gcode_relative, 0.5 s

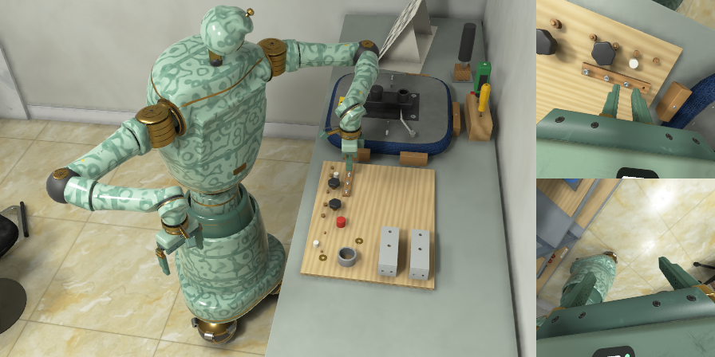R 358 -408 110, -1 0 -100, 0 -100 0, 110. L 438 224 72, 1 0 -100, -61 79 -1, 21. Base. Camera 1353 -1008 1367, -55 52 -66, 72 69 -6

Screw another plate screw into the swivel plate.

T2 G91 G1 X32.2 Y-52.6 Z0.2
